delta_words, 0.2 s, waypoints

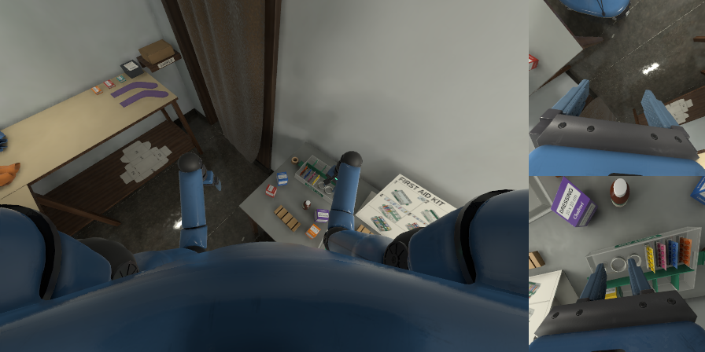R 333 807 369, -4 100 -4, -70 0 72, 40. L -259 742 333, -1 100 4, -100 -1 -3, 94. Base. Camera 938, 0 88 47, 100 0 0

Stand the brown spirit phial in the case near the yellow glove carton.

R left 25 down 1 near 15 tipnear 1 cw 21 tipright 1 L right 0 B500500500
